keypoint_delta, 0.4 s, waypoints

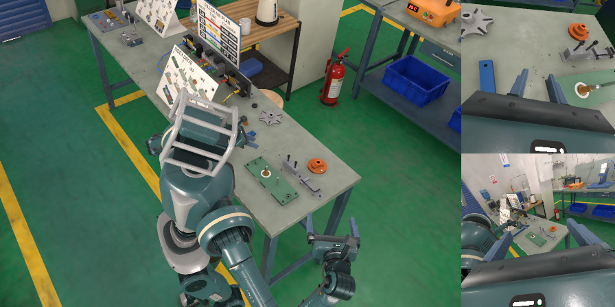R 300 972 628, 9 13 99, 100 1 -9, 110. L 133 1388 1332, 75 63 18, 25 -3 -97, 39. Base. Camera 1467, 1 74 67, 100 -1 0

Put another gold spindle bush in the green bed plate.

R500500500 L489496618476516584419514562 B500500500
